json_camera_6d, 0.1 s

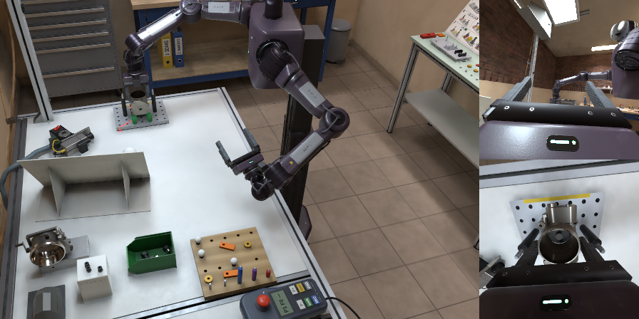R -476 -296 2102, -3 76 65, 95 -17 25, 79. L -24 -75 1562, -50 -86 10, 78 -40 49, 110. Base. Camera 1282, 3 -76 -65
{"right": {"position": [-0.476, -0.296, 2.102], "rotation": [-0.298, -0.626, 0.721, 0.954, -0.168, 0.249], "gripper": 0.079}, "left": {"position": [-0.024, -0.075, 1.562], "rotation": [0.383, -0.326, -0.864, 0.775, -0.395, 0.493], "gripper": 0.110}, "base": [0.000, 0.000, 0.000]}

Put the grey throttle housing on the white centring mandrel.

{"right": {"position": [-0.476, -0.293, 2.105], "rotation": [-0.299, -0.625, 0.721, 0.954, -0.168, 0.250], "gripper": 0.070}, "left": {"position": [-0.024, -0.075, 1.562], "rotation": [0.383, -0.325, -0.865, 0.775, -0.396, 0.492], "gripper": 0.110}, "base": [0.000, 0.000, 0.000]}
